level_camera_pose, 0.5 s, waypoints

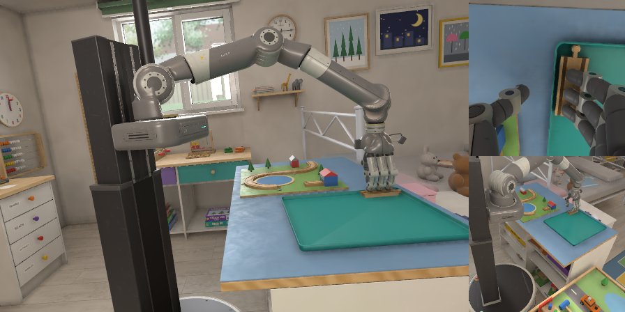R 456 299 958, 0 100 7, -4 7 -100, 50, tips 0 -38 176, 30 35 178, 0 35 178, -30 35 178. Base. Camera 1121, -2 17 99, 100 10 0
R614575490500600507496507400050t500500500i500500500m500500500r500500500 B500500500

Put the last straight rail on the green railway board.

R614575482500600507496507400051i500501501m500501500r500501501
